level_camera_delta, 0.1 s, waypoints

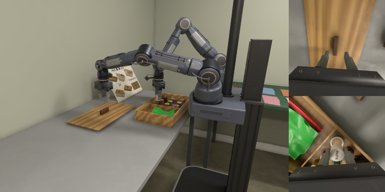R 100 424 1327, 0 100 0, -38 0 93, 38. L -257 403 1206, 0 100 0, 90 0 -43, 44. Base. Camera 510, 0 30 95, 100 -1 0

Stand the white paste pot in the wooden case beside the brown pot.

R500508499500501500494 L500500500 B500500500
